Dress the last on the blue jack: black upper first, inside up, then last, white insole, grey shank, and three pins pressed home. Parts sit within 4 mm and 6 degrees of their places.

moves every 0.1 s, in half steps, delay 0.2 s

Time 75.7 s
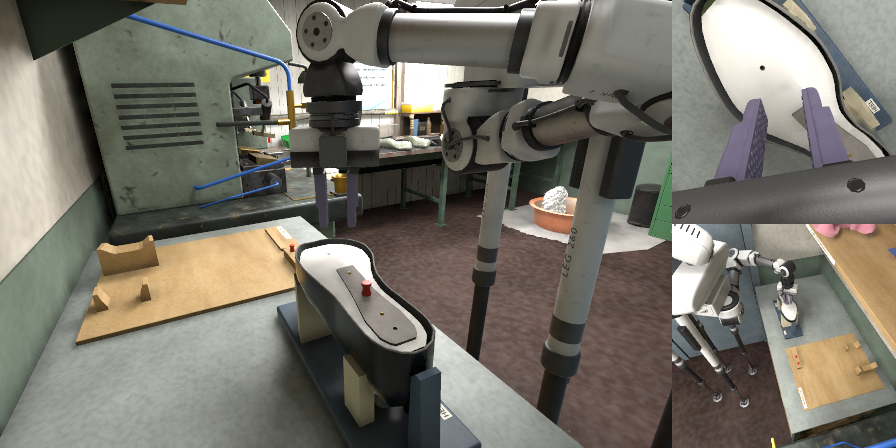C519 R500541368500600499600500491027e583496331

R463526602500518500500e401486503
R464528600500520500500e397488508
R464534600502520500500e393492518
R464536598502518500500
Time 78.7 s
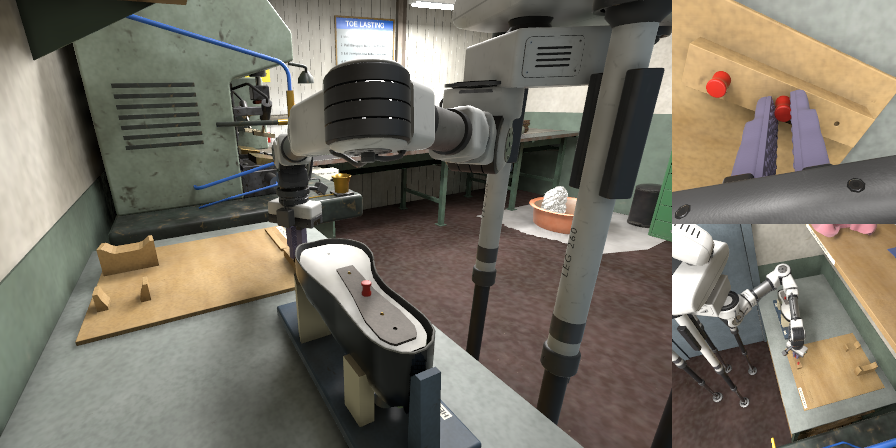C519 R478583430500600500588500453011e509502349

hold
R500484500
R500464500
R501450496
R503442488
R509434471e542468477
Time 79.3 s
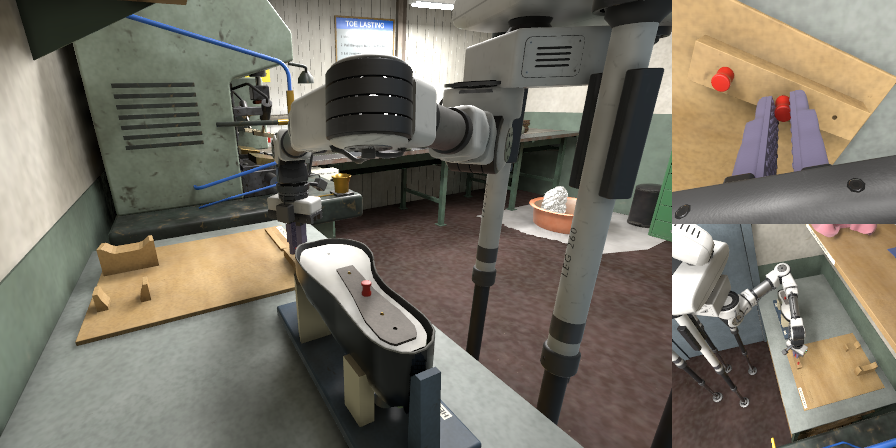C519 R478579430500600500588500453011e510501349

R517428453e564464466
R524430434e582470458
R529436423500500500500e595480455
R530442417e601490456
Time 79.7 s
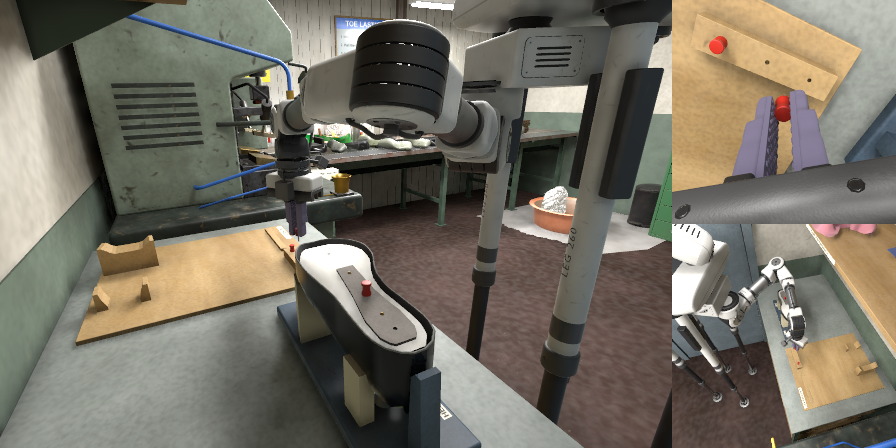C519 R480565424500600500588500453011e519494344

R531448413e602498461
R532454411e603504465
R532458409e601508473
R534462407e602512479
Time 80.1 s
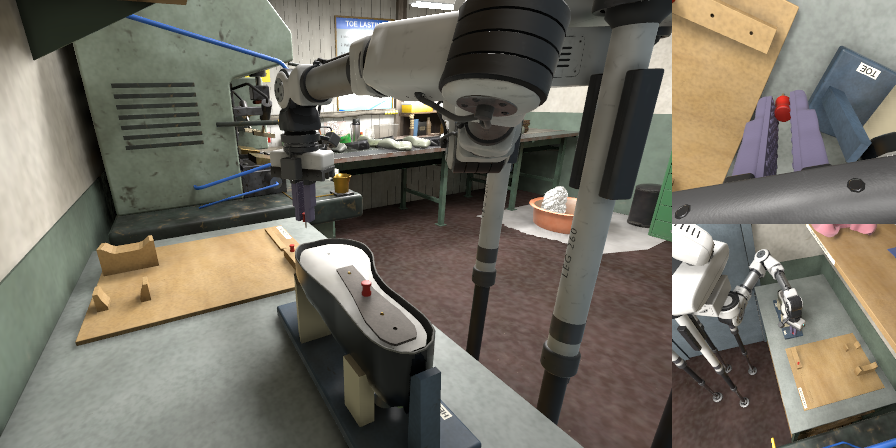C519 R486552407500600500588500453011e541491335

R535464406e598516484
R535468404e595516492
R533472403
R535476404
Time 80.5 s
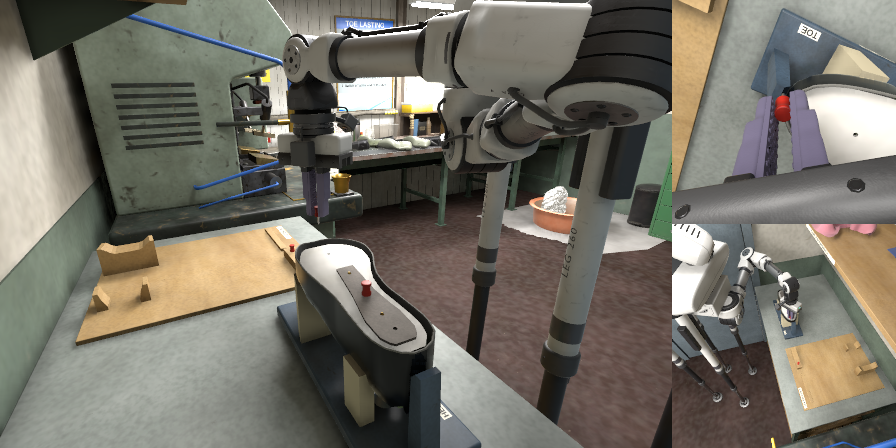C519 R494544387500600500588500453011e563494330

R536478402e584502510
R536482402e582484519
R536486402e573490520
R536492402e566484524
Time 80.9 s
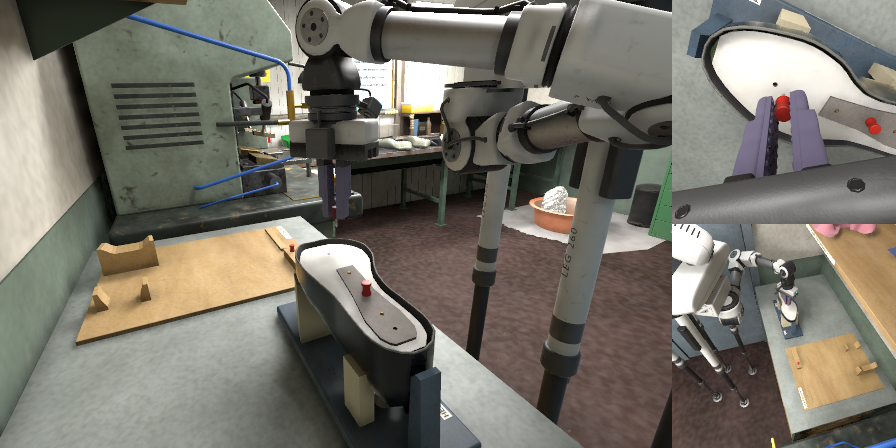C519 R501538366500600500588500453011e582498330

R536500400e558490522
R535510404e544508515
R534524409e535528506
R525540428e525546498
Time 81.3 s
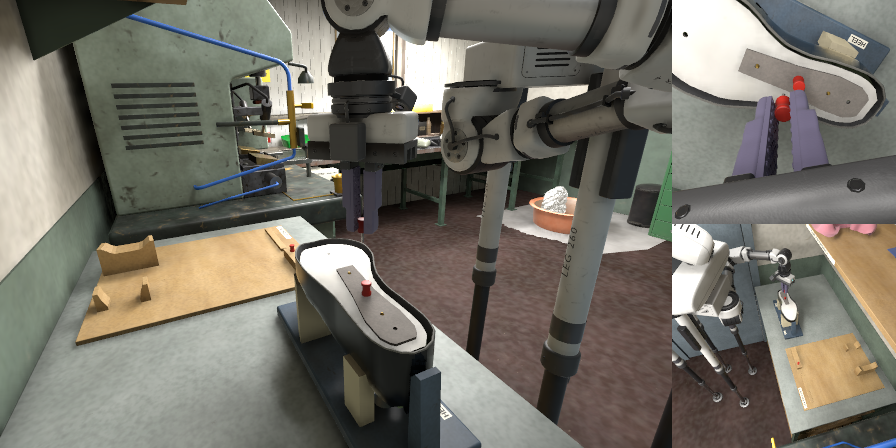C519 R509536345500600500588500453011e597495335

R518550451e511564490
R508550475e504558491
R502542492
R500522500
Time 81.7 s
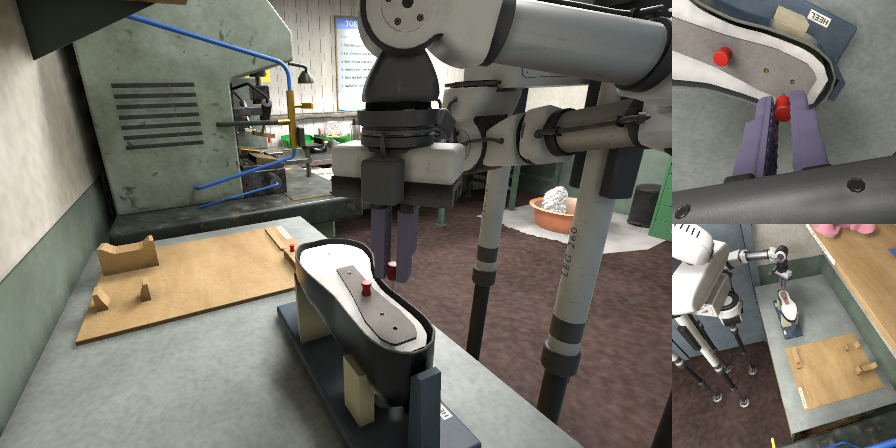C519 R515543329500600500588500453011e603505335

R500506500
hold
hold
R500506500
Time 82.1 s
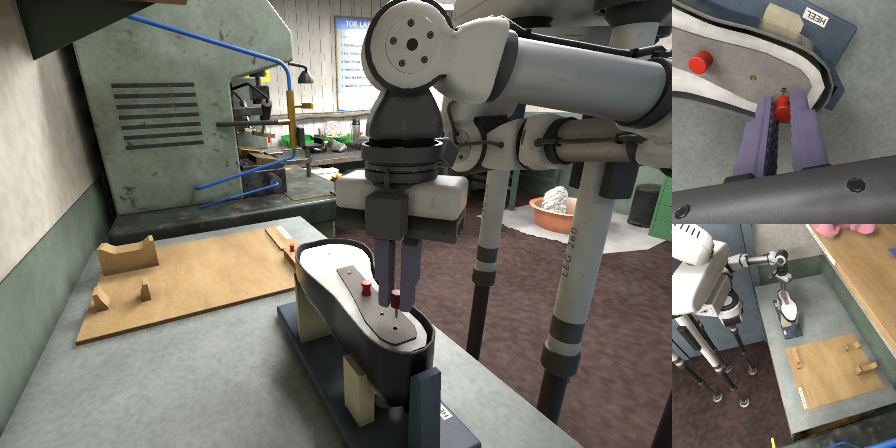C519 R515549328500600500588500453011e603510334

R500510498
R500512498
R498510500
R500510500
R500508500
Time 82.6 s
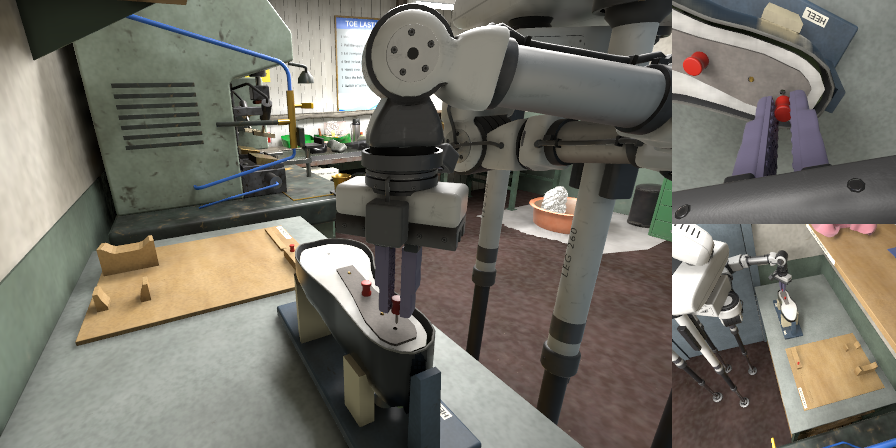C519 R515551327500600500588500453011e603511334

R500508500
R500508502e497518497
Re497518497
hold
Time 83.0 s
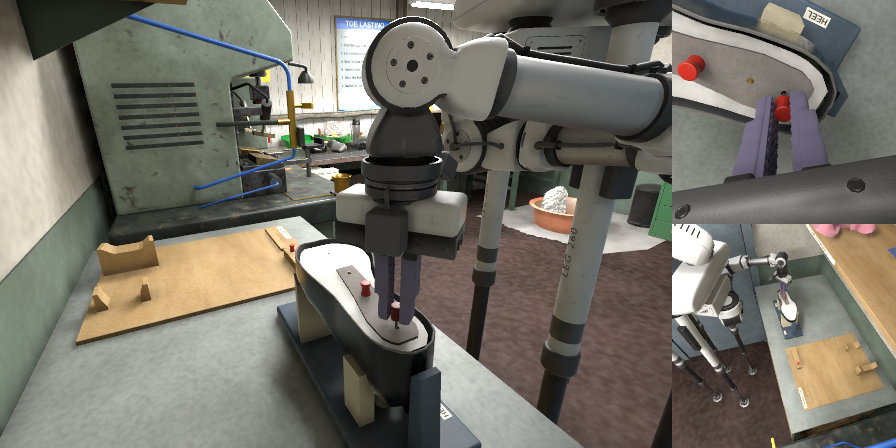C519 R515553327499600500588500453011e603512334

R500502500
hold
hold
R500506500
R500510500
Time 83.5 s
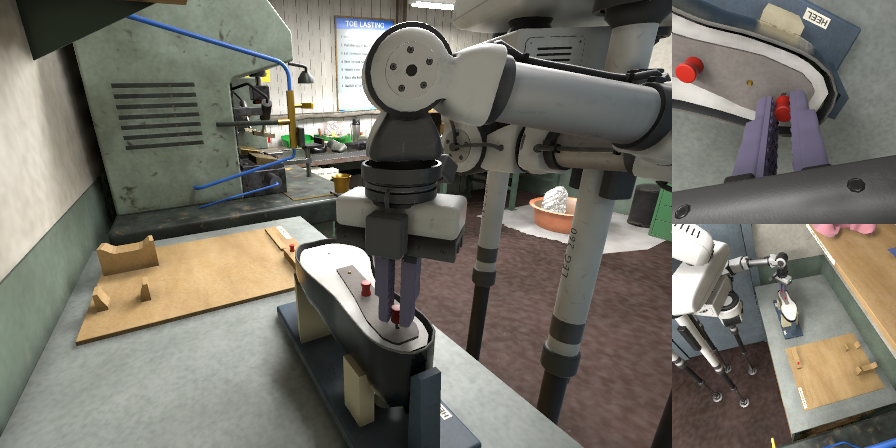C519 R515553327500600499588500453011e603514334

R500514500
R500514500
R500516500
R500518500
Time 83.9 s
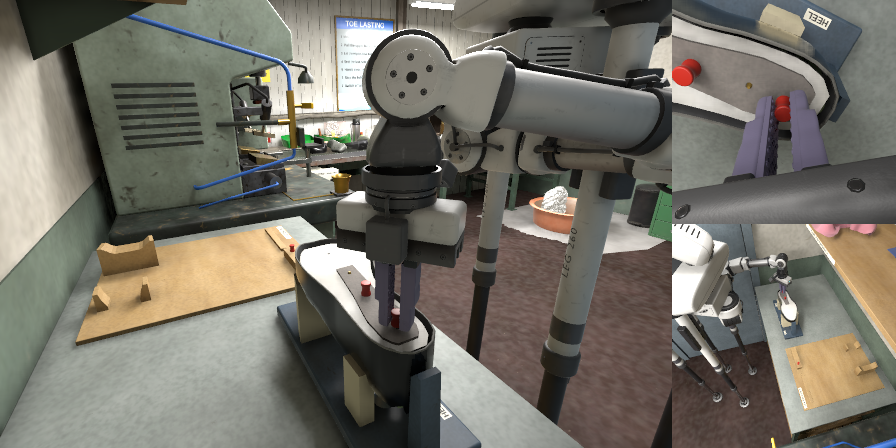C519 R515555327499600499588500453011e603515334

hold
R500512500502500499500
hold
hold
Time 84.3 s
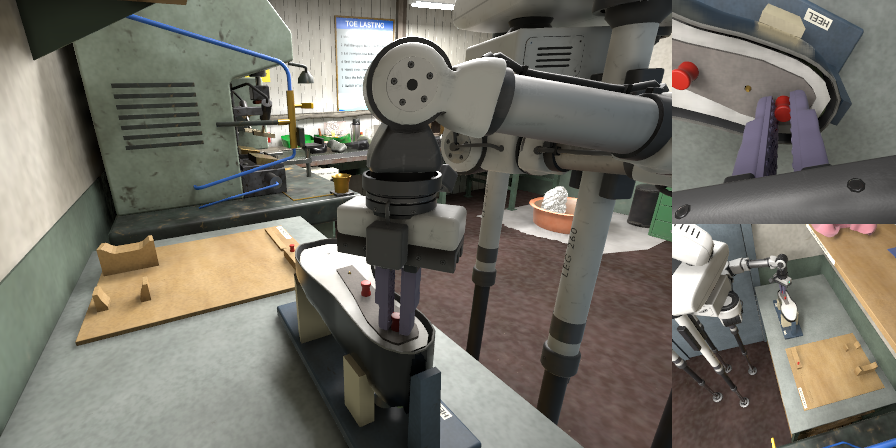C519 R515556327499600499588500453011e603516334

R500504500500500500510
R500498500500500500509
R500496500
hold
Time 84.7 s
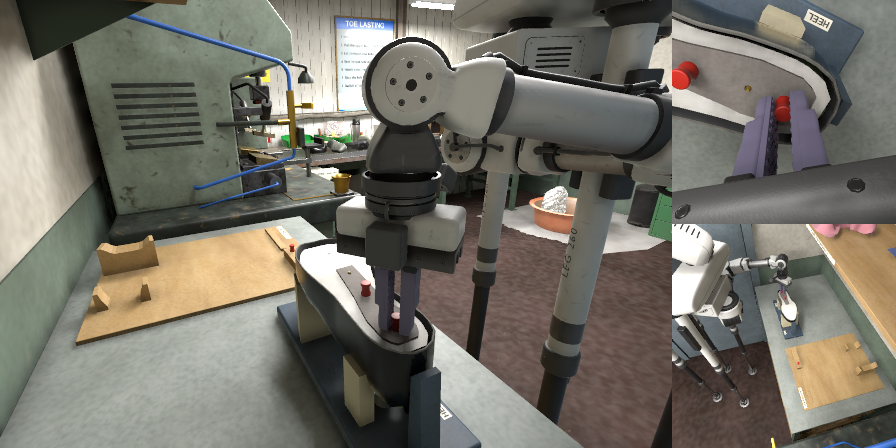C519 R515556327500600500588500453011e603516334

hold
hold
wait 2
R500474500e499464504
R497450505500500500507e497442505
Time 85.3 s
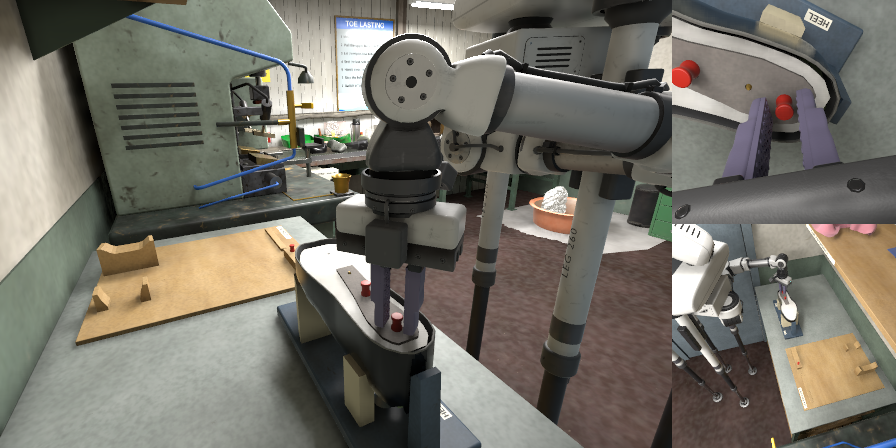C519 R515555327500600500588500453020e603516334

R488440532500504500500e492424508
R477446560500506500500e483434504
R468462583500508500500e470456497
R462480598500510500500e459474490
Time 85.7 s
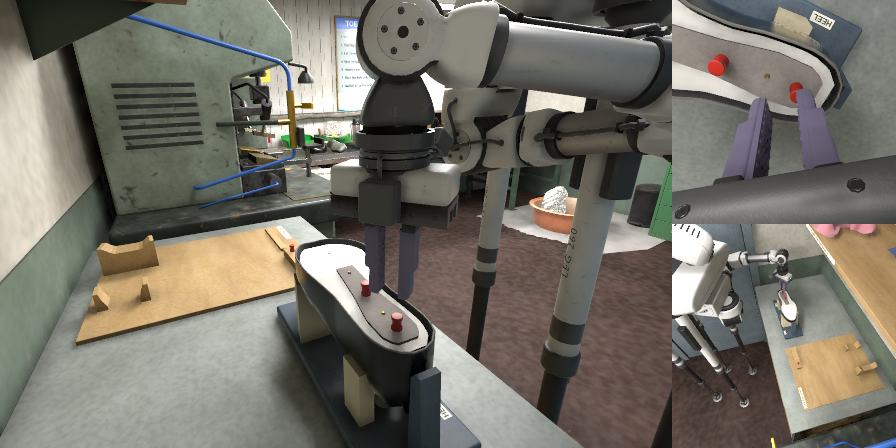C519 R513545332500600500587500451020e602505335

R459494603500512500500e447478487
R458500605502512500500e439478488
R460506606502514500500e433480488
R461510604500514500500e425482488
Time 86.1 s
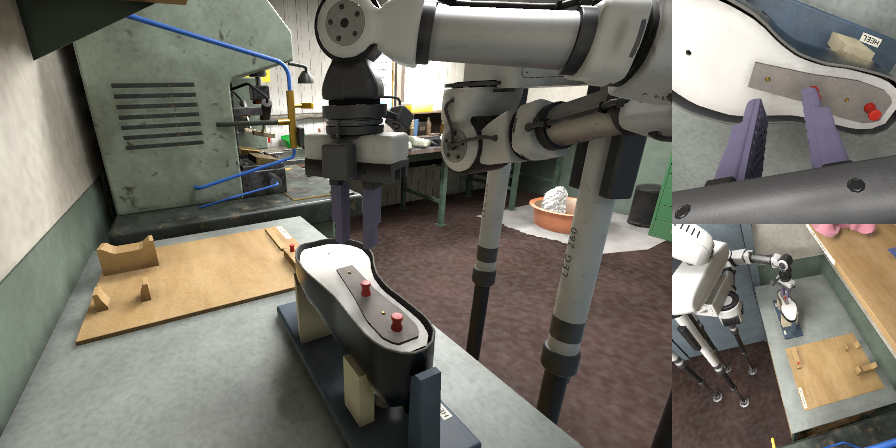C519 R505541353500600499583500445027e594497333

R459512603500516500500e409496486
R461516604502516500500e404502489
R461520604502516500500e400496497
R461520604502516500500e395486508
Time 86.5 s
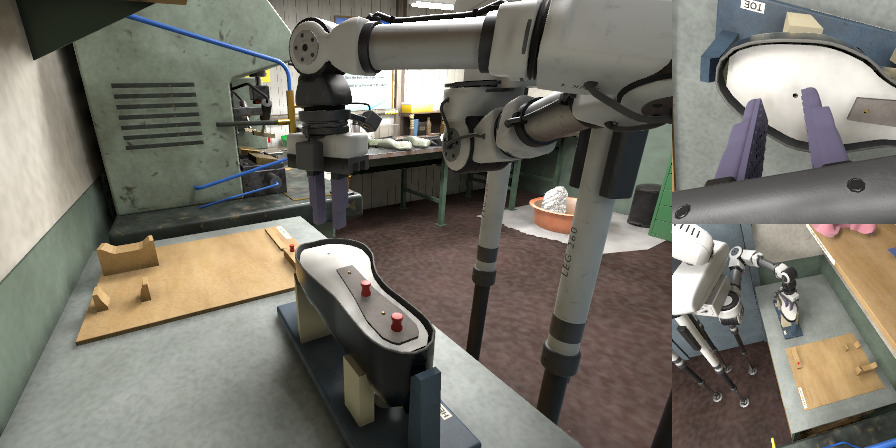C519 R497544375500600499577499436027e577493331

R461524604502516500500e392484515
R461526602500514500500
R461528602500514502500
R462532600501514502500
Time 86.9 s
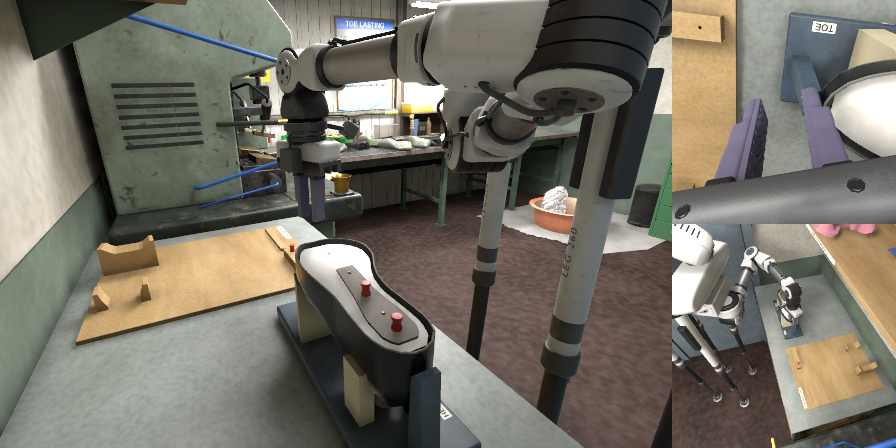C519 R489549398501600500569499427027e554491332

R462536598502514500500
R462538598500514500500e388520549
R465544596500512500500e392526556
R466550593502512500500e405522562
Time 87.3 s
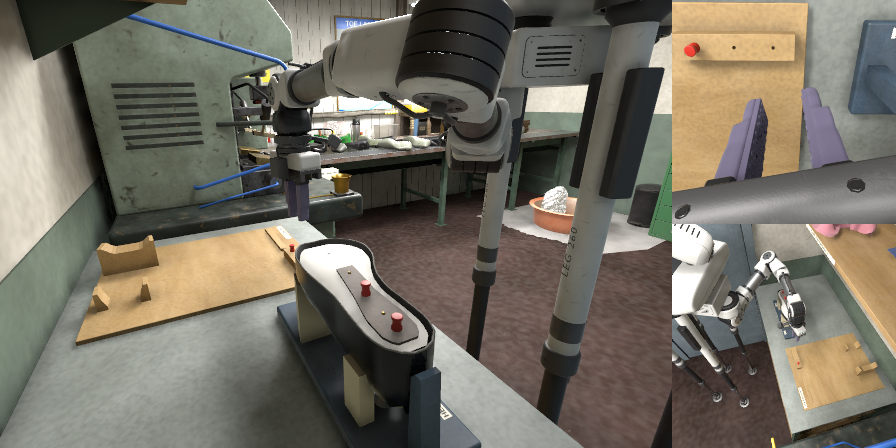C519 R480556419500600500561499421027e529490340

R471554577502510500500
R477556560500506502500
R485552538500504502500
R493544519
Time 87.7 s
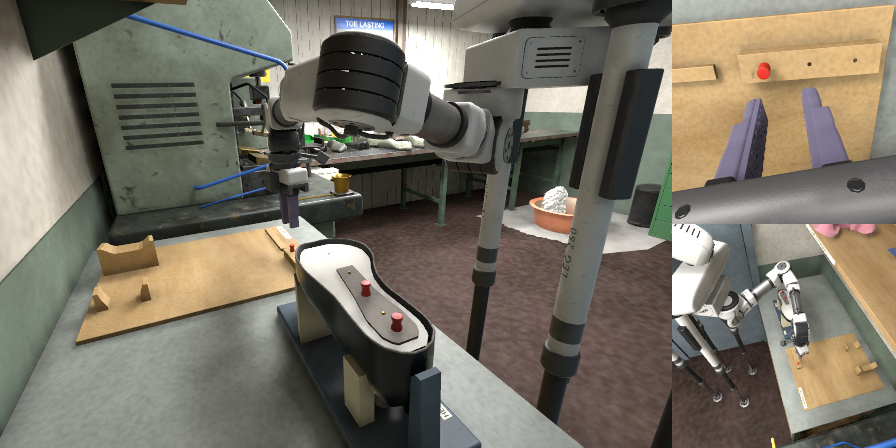C519 R474567437501600500554499416027e507495353

R499526504
hold
hold
hold
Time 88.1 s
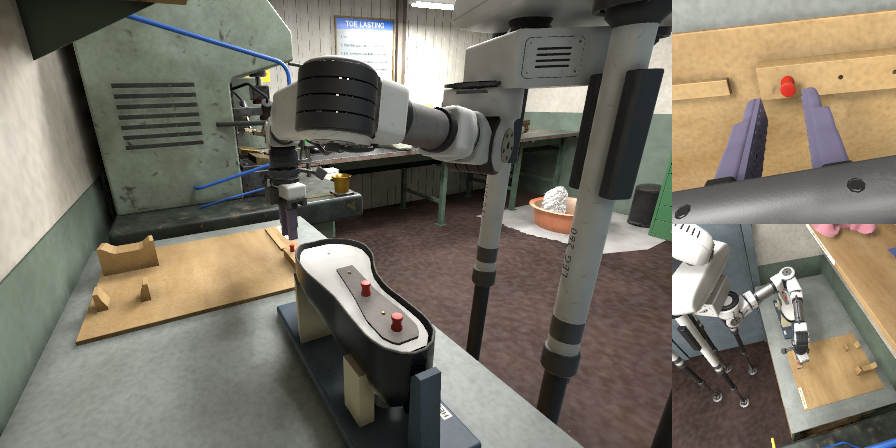C519 R472574441500600500553500415027e501500358

R500520498
R505540497e497514497
R505542497e496514499
R502532499
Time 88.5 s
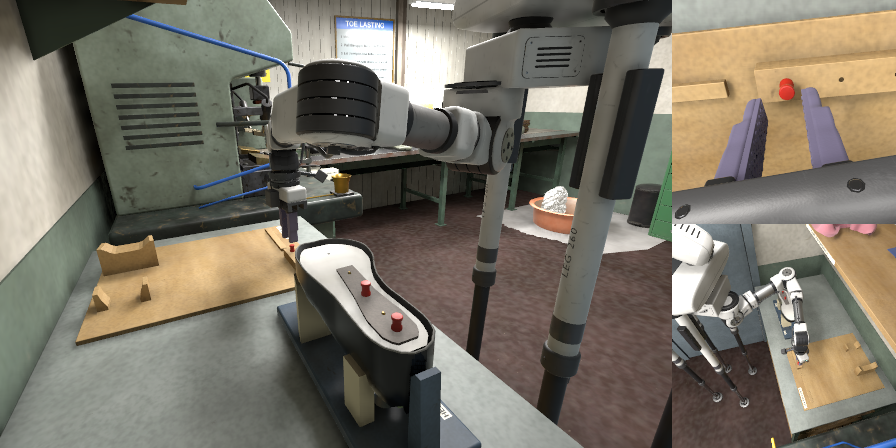C519 R473577441500600500553500415027e501501357

R500518500
hold
hold
R500498500500500500473
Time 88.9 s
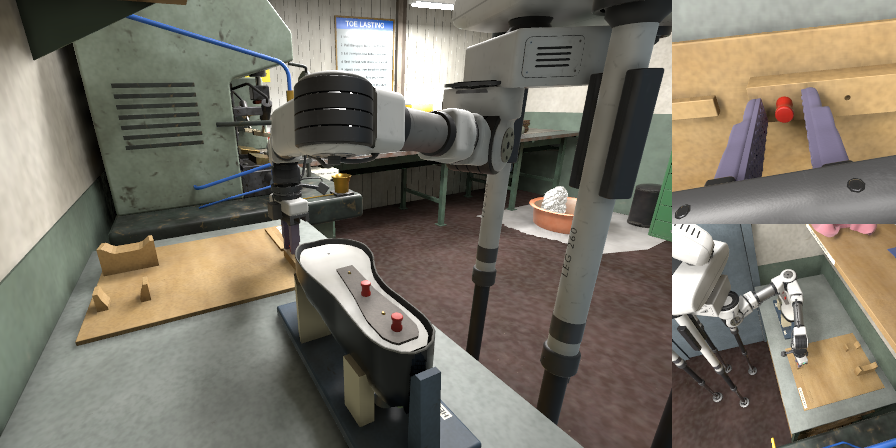C519 R473583441500600500553500415027e500504357

hold
hold
hold
hold
hold
